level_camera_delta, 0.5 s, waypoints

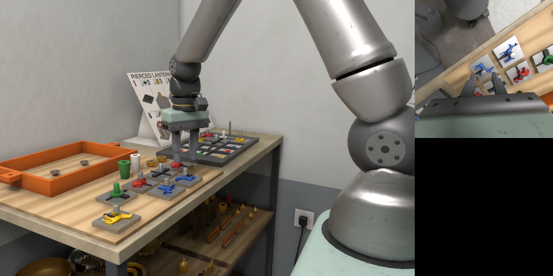R -52 247 814, 0 100 0, -84 0 -55, 36. Base. Camera 328, 0 24 97, 100 -1 0

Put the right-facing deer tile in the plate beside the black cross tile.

R500533500500500500500 B500500500
